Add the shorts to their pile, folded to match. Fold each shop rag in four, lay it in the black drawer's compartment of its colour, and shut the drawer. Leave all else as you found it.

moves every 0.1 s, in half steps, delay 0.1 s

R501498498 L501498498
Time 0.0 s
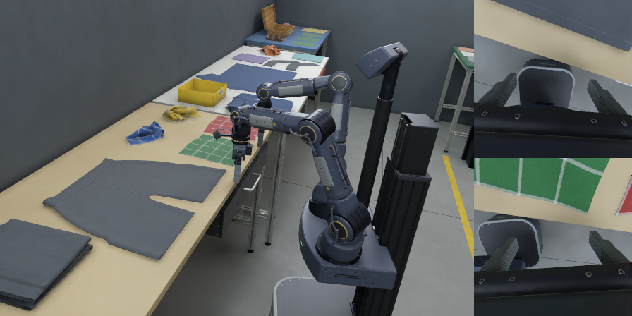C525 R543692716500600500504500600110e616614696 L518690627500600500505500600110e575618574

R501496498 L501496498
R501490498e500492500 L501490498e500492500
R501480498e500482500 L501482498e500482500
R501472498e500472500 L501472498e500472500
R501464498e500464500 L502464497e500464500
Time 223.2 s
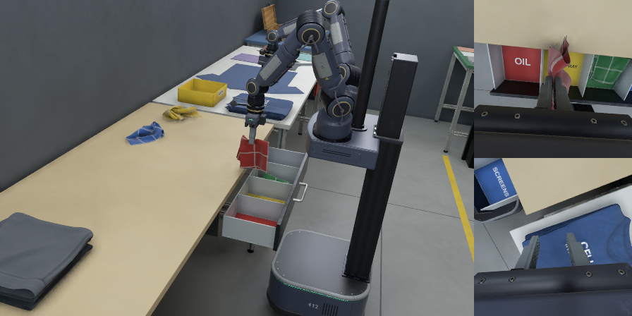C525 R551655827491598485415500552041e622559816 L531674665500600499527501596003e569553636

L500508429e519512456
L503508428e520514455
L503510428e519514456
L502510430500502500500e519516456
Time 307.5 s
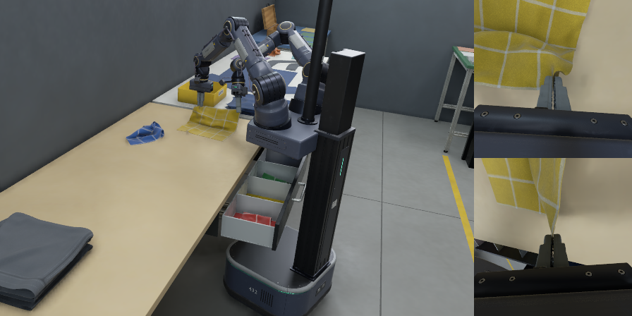C525 R518684783509590458526538589001e572591840 L470685798500600500404500528003e507577749

R510526526496500502500e526542525 L510526526
R509526527496500502500 L510526526
R507526526496500502500 L509526525
R507526523496500502500 L509524525
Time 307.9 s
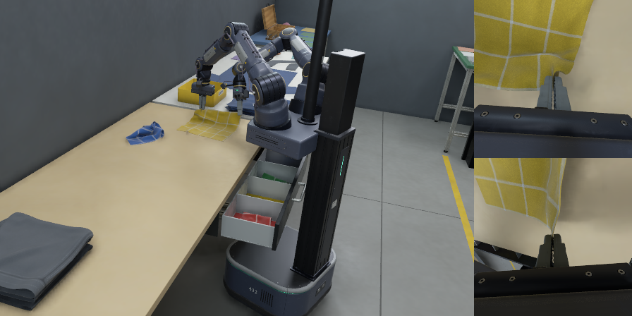C525 R520690790508589455525542587001e578600845 L472691805500600500404500528003e508584754

R509526525496500502500 L509526525
R509526525494500501500e525536517 L509526525
R510526526494500501500e526550518 L507526526
R509524527496500502500e526546515 L507526526
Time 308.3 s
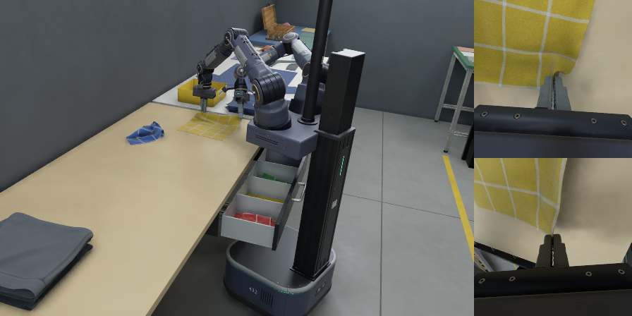C525 R522696795508587452525545586001e582608848 L473697811500600500404500528003e509591758

R507522526495500503500 L509526525
R509522525e523540510 L508524522
R508518522496500502500e525544510 L508520519
R506514518496500502500e522534507 L506518515
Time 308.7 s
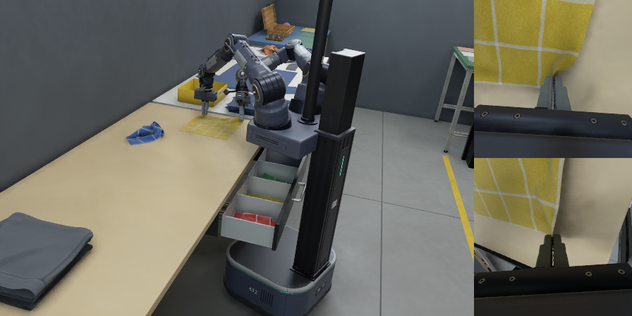C525 R524701801506586449524548584001e588616851 L475702816500600500404500528003e509598761

R504510514e510520503 L504512511
R503504505 L503506505
hold
hold
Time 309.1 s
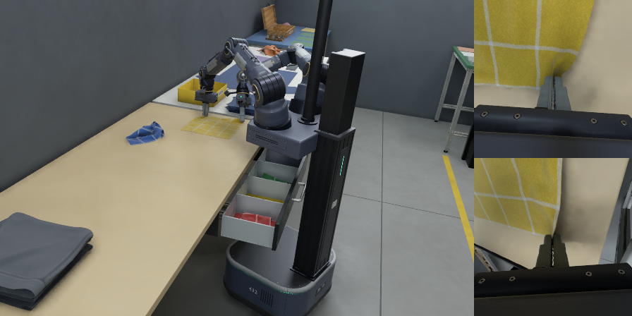C525 R524702803506585448524550583001e590618851 L475704818500600500404500528003e509601762

hold
R500498497498500499500
L500498497
L498498496
hold
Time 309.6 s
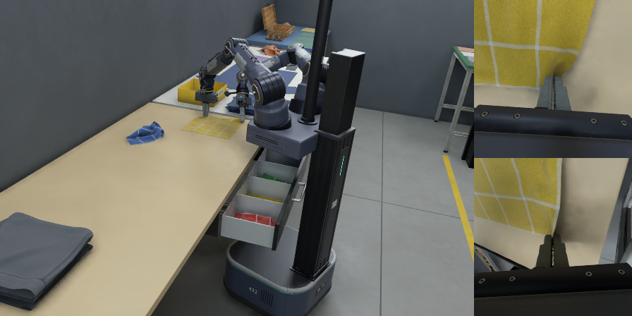C525 R524702803506585447524550583001e589619851 L475704818500600500404500528003e509601762

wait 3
L500500497
hold
L501502496
L500500497500500500505
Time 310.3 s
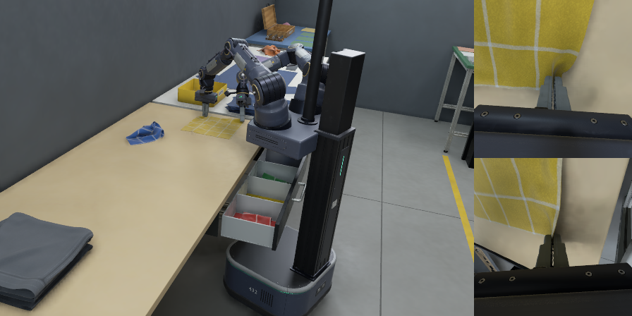C525 R524702803506585447524550583001e589619851 L475704817500600500404500528003e509601762

L498498499
L496498499500500500508
L496498499
L496500499500500500505
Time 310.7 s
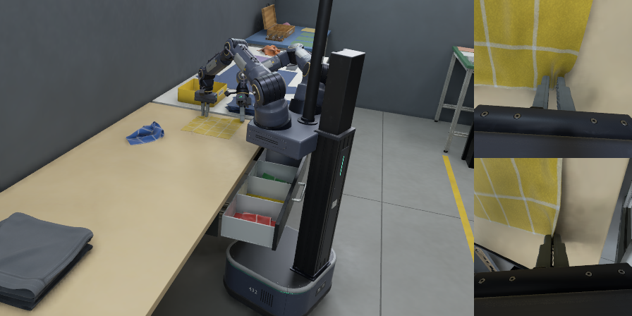C525 R524702803506585447524550583001e589619851 L475704818500600500404500528011e509602762

R501498498 L496500499
L494502498500500500506
L493502499
L493502499500500500505
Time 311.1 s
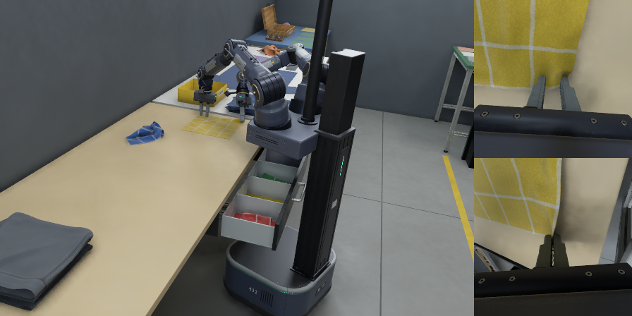C525 R525702803506585447524550583001e589618851 L474704818500600500404500528022e508603762

L494502498
L494500498500500500505
hold
L497500498
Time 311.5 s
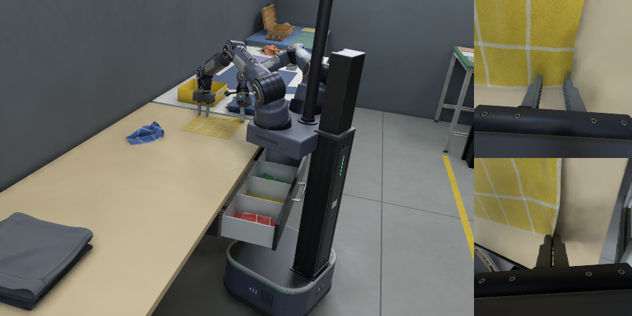C525 R525702803506585447524550583001e589619851 L472704818500600500404500528032e508604762

hold
hold
hold
R500498497500500500514
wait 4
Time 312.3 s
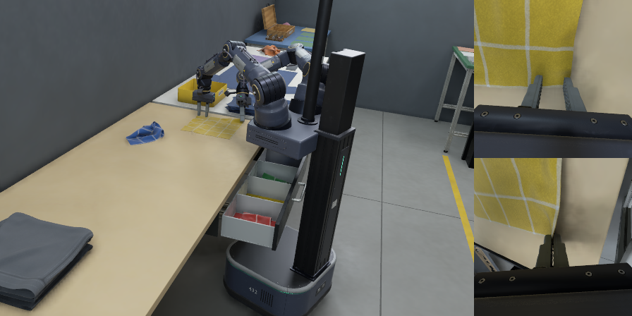C525 R524702803506585447524550583005e589618851 L472704818500600500404500528032e507604762

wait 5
R498498496
hold
hold
hold
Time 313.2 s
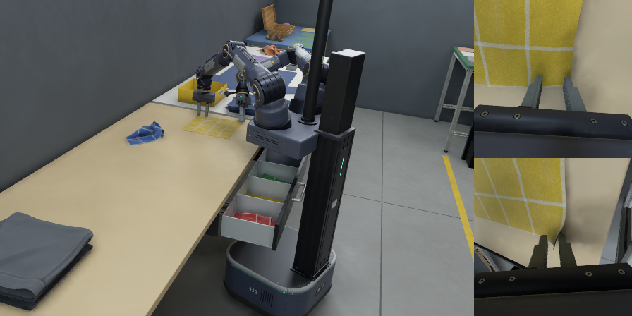C525 R524702803506585447524550583015e589619851 L472704818500600500404500528032e507604762

R502494501 L500486497500500500503
R499488504502500501503 L500472497500500500505
R498480509 L500458497502502501500
R500478510 L499454494502504501500
R500476510 L497460488500512500500
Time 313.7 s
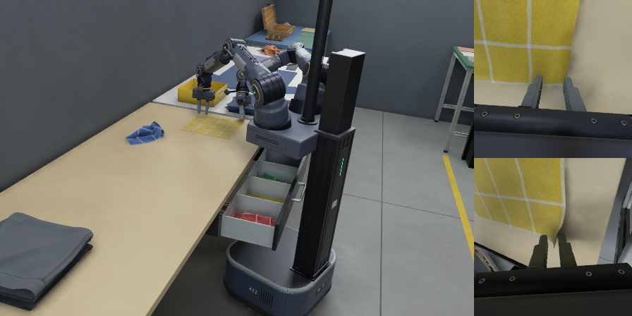C525 R524699804506585448524550583015e590616851 L472699818500600500404500529037e508599760

R499476507500500500503 L494468482500520500500
R499474504 L493476479500524500500
R500476500504500501500 L493478479500524500500
R501476496507500501500 L492480478500524500500
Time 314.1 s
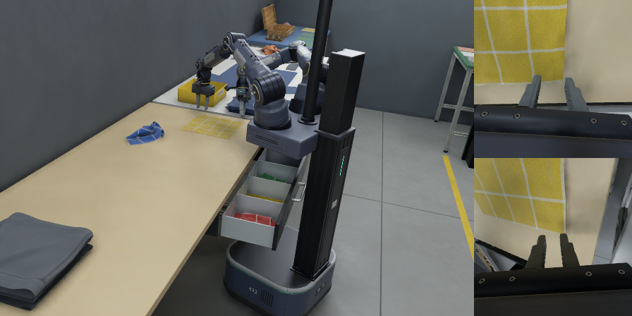C525 R524695806506585448524550583020e591615851 L471693816500600500408500540037e507594758

R502476491510500500503 L491480480500522500500
R501476488512500501500 L492480478500524500500
R501478486510500503500 L493478479500524500500
R501476486510500503500 L492478478500524500500
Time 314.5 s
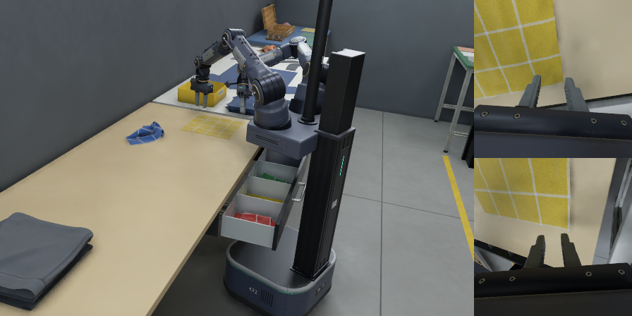C525 R524690805505588453524544586023e591609850 L469689812500600500416500555037e506589755

R501476486510498503504 L491480480500522500503
R501476486512498501500 L492480478500522500500
R501476486510500500500 L493480479500524500500
R501476486509500502500 L493480479500524500500
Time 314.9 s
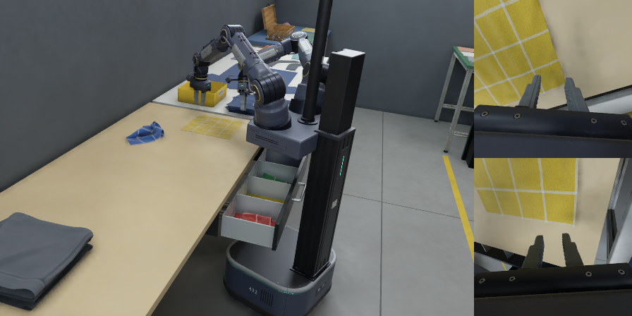C525 R524685802504592461522537590027e590601849 L467685808500600500428500569040e504584751

R501476486510500503503 L493480479500524500500
R502476484512500501500 L492478478500524500500
R501476486512500501500 L492478478500524500500
R501478486510500503500 L492480478500522500500
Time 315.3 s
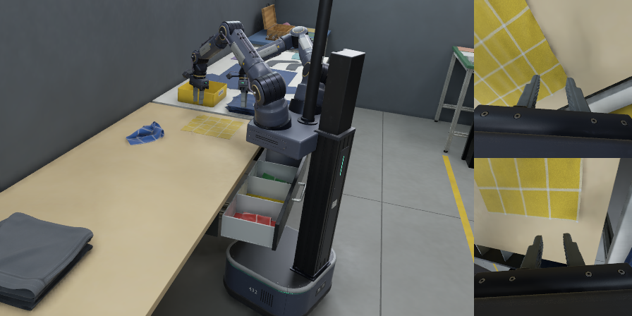C525 R524681800502594467522532592030e590596847 L466681804500600500440500580040e502581748

R501476486510500503504 L492480478500522500500
R503476487509500502500 L492480478500524500500
R501476486510498500500 L493480479500524500500
R501476486512498501500 L493480479500524500500
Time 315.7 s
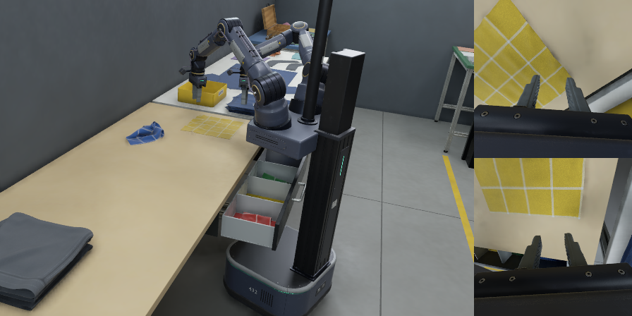C525 R525676797501597474521525594034e589588844 L464677800500600500456500590040e500576743

R501476486512500501503 L493478479500524500500
R503476487510500503500 L492478478500524500500
R503476487509500502500 L492480481500522500500
R501476486509500502500 L493480479500522500500
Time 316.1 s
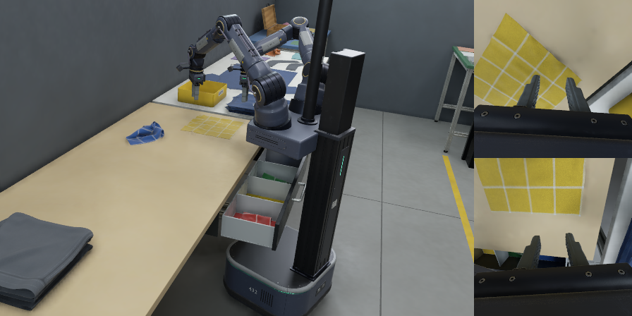C525 R525672795500598481521518596037e588584841 L462673796500600500470500595040e499574740

R501474486512500501503 L493480479500524500503
R503476487512500501500 L493480479500522500500
R503480487509498502500 L494482482500520500500
R500484490506498502500 L496486486500516500500
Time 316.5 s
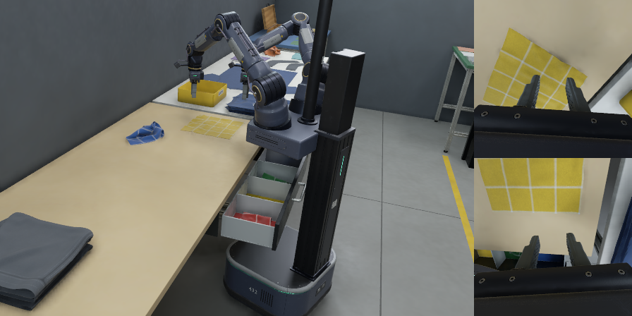C525 R525667793499599489521512597040e587578838 L460669793500600500485500599040e498571736

R501488493504500501500 L496490489500512500500
R502492494
hold
L501498498
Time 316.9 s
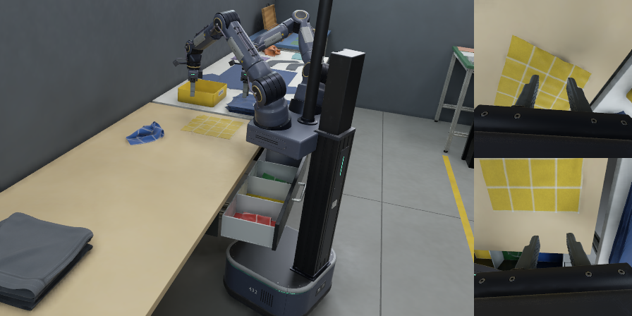C525 R525665792498600492520508598040e586576836 L459668791500600500494500600043e497569734

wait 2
R497500500502500501500
R490500503503504505500
R481502505505508509500
R470504509509510512500
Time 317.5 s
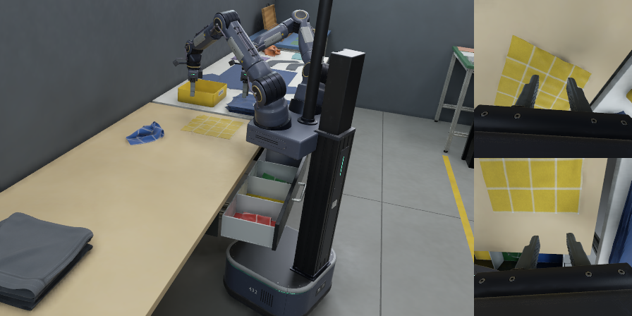C525 R524665792495600493522508597040e586575836 L459667791500600500494500600043e497569734

R457504512509512517500
R446502513511516524500
R436498513510518529500
R429494510510518533500
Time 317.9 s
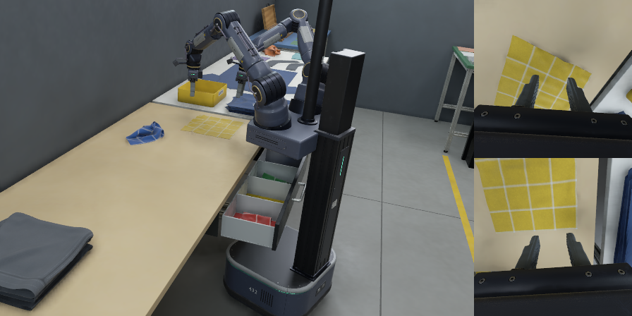C525 R516666795484599500529505596040e583574834 L459667791500600500494500600043e497569734

R419490505507516539500e475488480
R416484497503514541500e475484477
R414476486499510543500e473484476
R416472474494506543500e471486475
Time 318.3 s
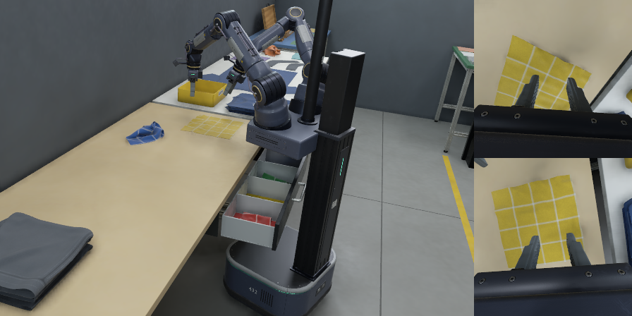C525 R499664796460592508538509592040e578572831 L459668791500600500494500600043e497569734

R418470458488500544500e471484472
R431470443482492539500e472484470
R445472428478486531500e474482469
R460476418476480524500e473482466
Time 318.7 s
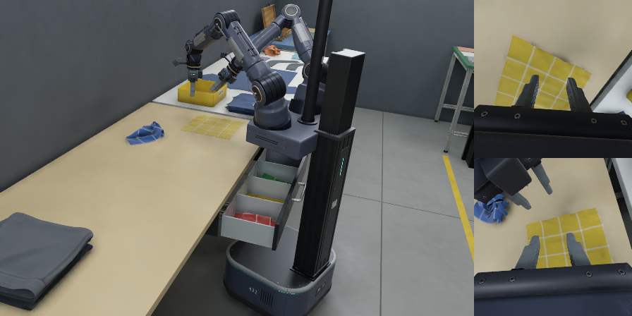C525 R482658787434575499532530590040e571567823 L459667791500600500494500600043e497569734

R478486409473476515500e473482463
R501498409475474503500e476482463
R519508411478472493500e477484461
R538520423482472484500e480484461
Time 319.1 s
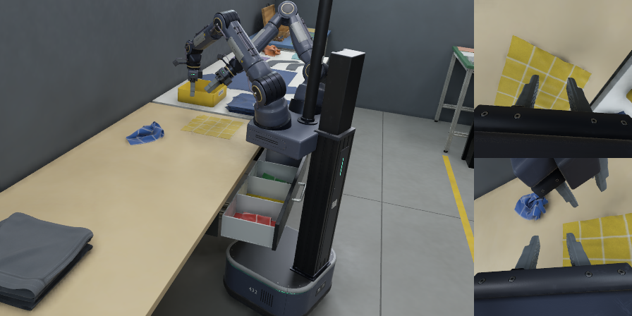C525 R478656768431567474514547587040e566564815 L459668791500600500494500600043e497569734

R552532437488474473500
R564542454496476463500e484484459
R571544472501480460500e485484460
R576546494511486457500e487484462
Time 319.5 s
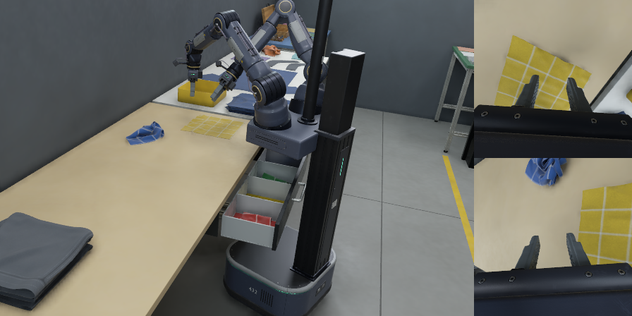C525 R487662757448575459508552585040e563561809 L459668791500600500494500600043e497569734

R574542513517492460500e489484463
R570540530524496460500e490488464
R563532542526500464500e492490468
R556526549530504468500e494490469
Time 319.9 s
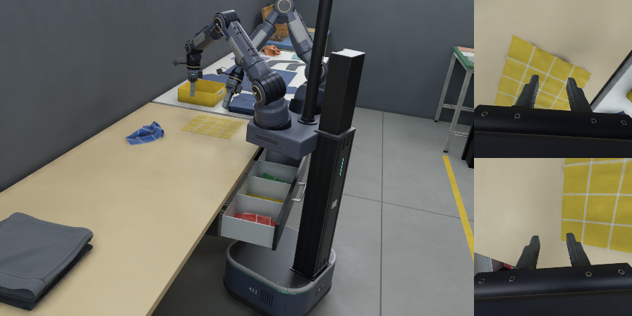C525 R504672760478592468516536592040e561557800 L459668791500600500494500600043e497569734

R547518553531506474500e494492472
R539512551529506480500e496494476
R530504549526506483500e496494479
R523502541523506487500e495496483
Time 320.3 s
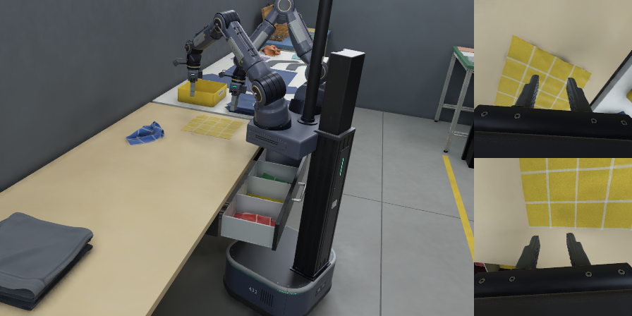C525 R512676770493599485524516596040e561556796 L459668791500600500494500600043e497569734

R515500532517506491500e497496488
R513500523512504494500e496498492
R507498511507502498500e498500496
hold
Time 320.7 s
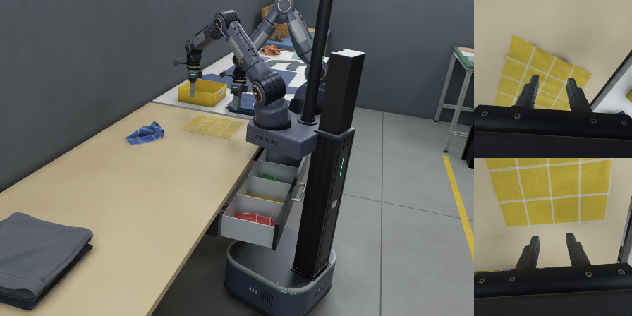C525 R515676777500600499528501596040e560555793 L459667791500600500494500600043e497569734

hold
hold
R501510498 L504514498500506500500
R500524497 L506530499500512500500
R500538497 L507550501498516499500
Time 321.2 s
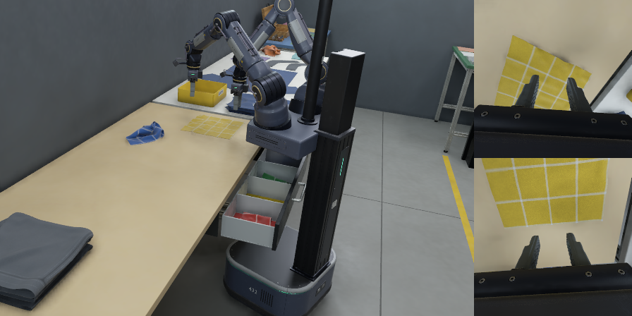C525 R516677778500600500529500596040e560555793 L459668791500600501495499600043e497570734

R497546498 L509560502500518500500
R498550499 L512568501500520500500
R500552497 L512568501500522500500
R498552496 L512568501500522500500
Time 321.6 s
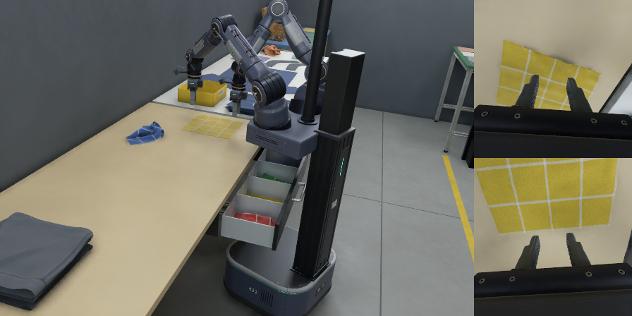C525 R515687777500600500529500596040e551561791 L461682791500600500510500600043e494577738

R498552496 L510568503500522500500
R500550497 L509568502500522500500
R500550497 L509566502500520500500
R498540499 L507552501502512501500
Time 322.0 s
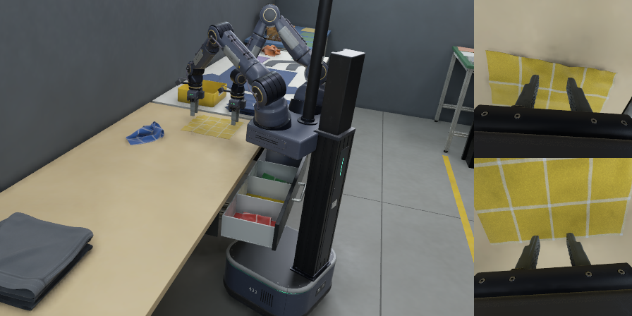C525 R514697777500600500529500596040e545567789 L463695792501600499524500597043e492584741

R501528498 L503536500
R503512500 L501516498
R503504500 L501504498
L501498498500500500497
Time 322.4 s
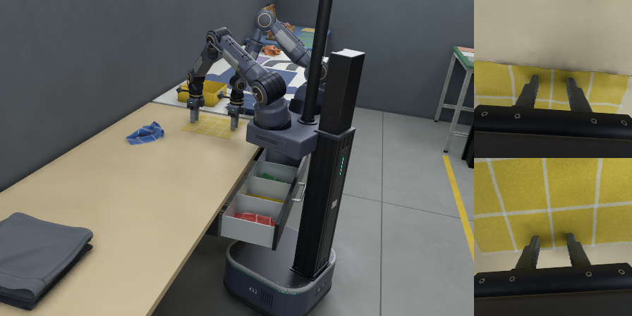C525 R514703777500600500529500596040e540571788 L463703792500600500529500596043e490589743

hold
hold
L503498500500500500496
hold
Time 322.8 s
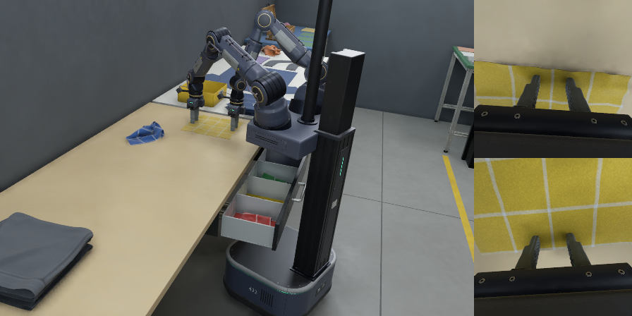C525 R514704777500600500529500596040e540572788 L463703792500600500529500596039e490589743

L503498500500500500503
hold
hold
hold
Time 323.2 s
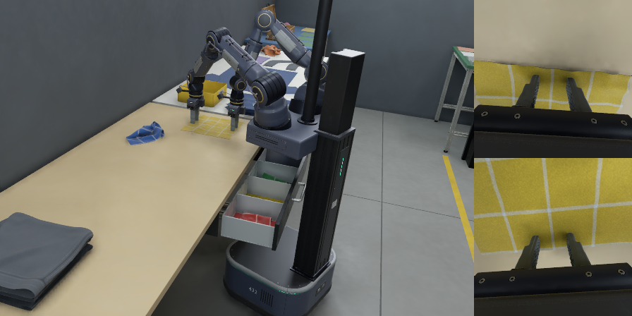C525 R514703777500600500529500596040e540572788 L463703792500600500529500596042e490589743

hold
hold
L503500500
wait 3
R503500500
R503502500 L500502500
R503504500 L500504500
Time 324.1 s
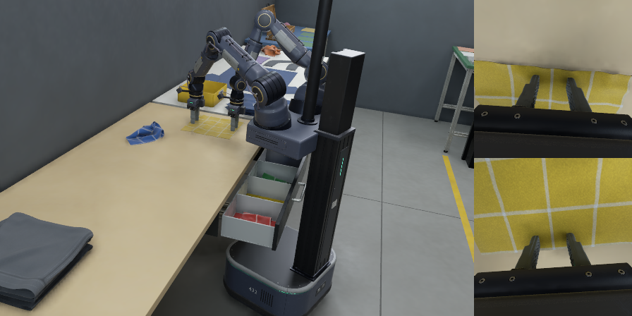C525 R514704777500600500529500596040e540572788 L464704792500600500529500596042e490589744

R500504500 L501506498
R500504500 L503504500
R501504498 L501506498
R501504498
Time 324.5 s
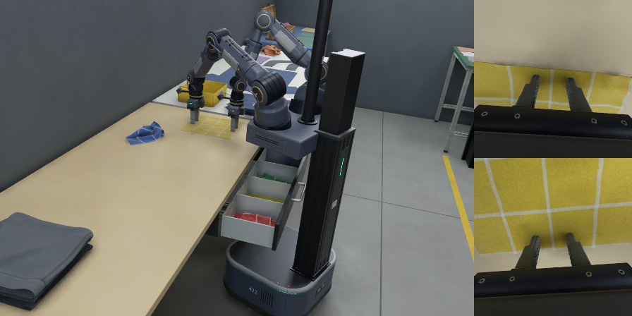C525 R514704777500600500529500596040e540572788 L463704792500600500529500596042e490590744

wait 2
R501504498500500500495 L502506497500500500494
hold
L502504497
hold
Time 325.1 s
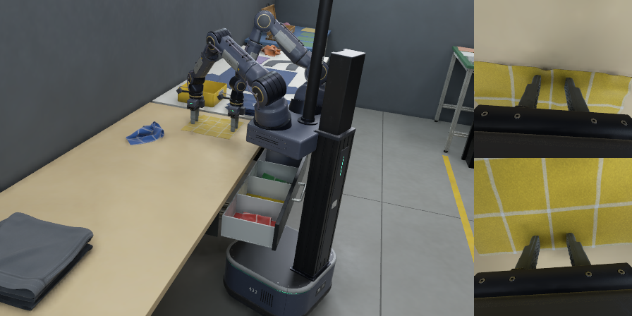C525 R514704777500600500529500596040e540572787 L463704792500600500529500596036e490590744

hold
R502502501
R502502501500500500495 L503504500498500499496
hold
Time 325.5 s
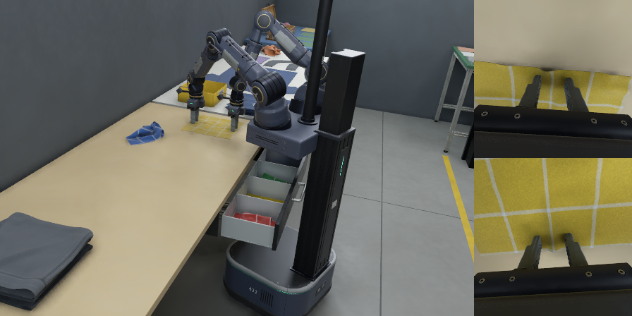C525 R514704777500600500529500596031e540572788 L463704792500600500529500596032e490590744

L504504498500500500500
R501504498
R501504498500500500496 L502504497500500500495
hold
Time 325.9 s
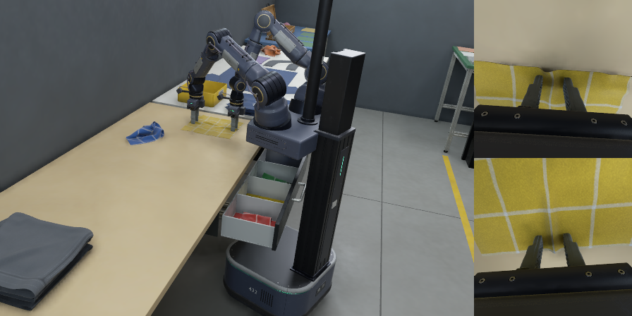C525 R514704777500600500529500596027e540572788 L463704792500600500529500596027e490590744

hold
R503502500
R503502500502500501494 L502506497498500499495
hold
R501504498500500500500 L502504497
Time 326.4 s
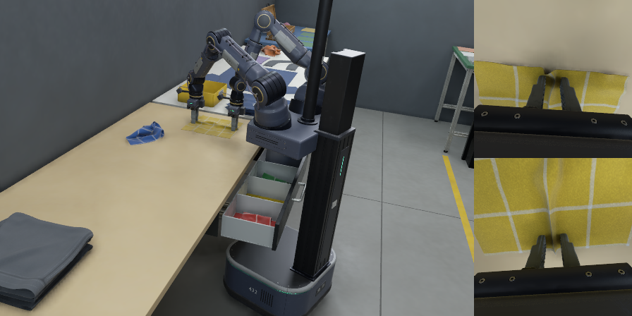C525 R514704777500600500528500596021e540572787 L463704792500600500529500596022e490590744

L502504497500500500500
R501504498500500500496 L502504497500500500496
L502506497
R502502501
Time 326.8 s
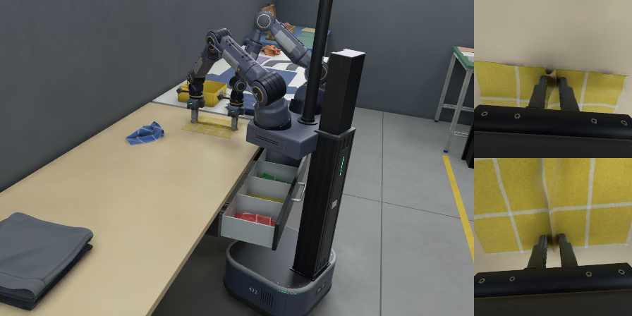C525 R514704777500600500528500596017e540572787 L463704792500600500529500596018e490590744

hold
R503504500500500500495 L502504497498500499494
R501504498
L504504498500500500500
hold
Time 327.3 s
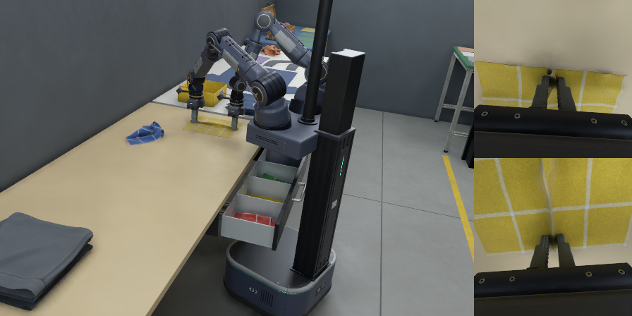C525 R514704777500600500528500596013e540572787 L463704792500600500529500596013e490590744

R501502498500500500496 L502506497500500500497
L501506498498500499497
R502504501 L502504497
hold
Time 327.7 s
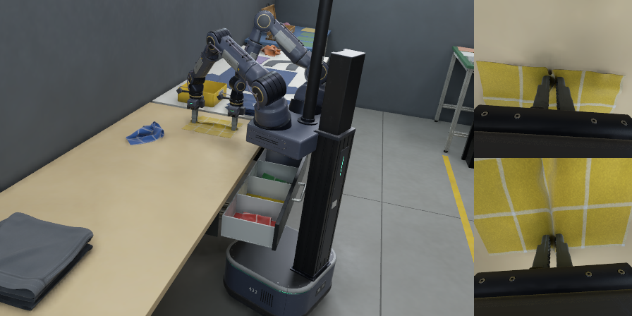C525 R514704777500600500528500596008e540572787 L463704792500600500529500596010e490590744

R503504500500500500497 L502506497500500500497
hold
R501502498500500500505 L502504497
hold
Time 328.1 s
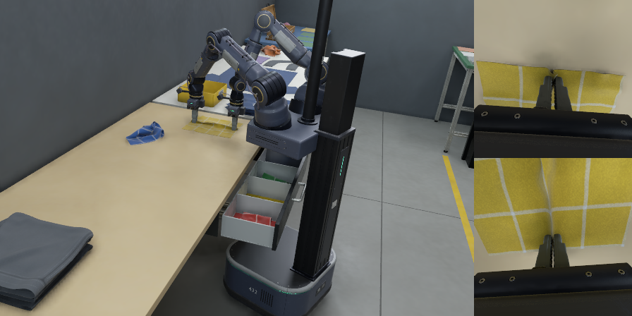C525 R514704777501600500528500596002e540572788 L463704792500600500529500596004e490590744

R501504498500500500495
hold
hold
hold
L502506497
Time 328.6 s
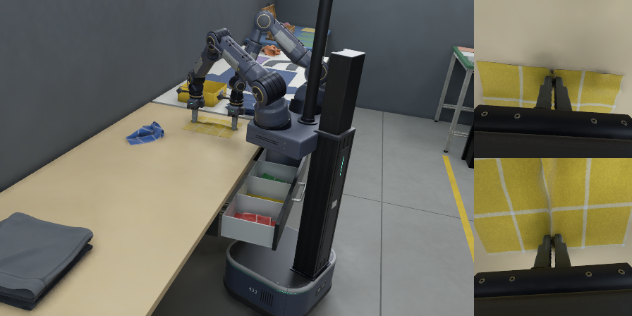C525 R514704777501600500528500596002e540572788 L463704792500600500529500596004e490590744

hold
hold
hold
L502504497
hold
R503502500
hold
L502506497
R503504500
L502504497
hold
hold
hold
L502506497
hold
hold
L502504497
hold
hold
hold
L502506497
hold
hold
L502504497
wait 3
R503502500 L502506497
hold
R502504501
L502504497
hold
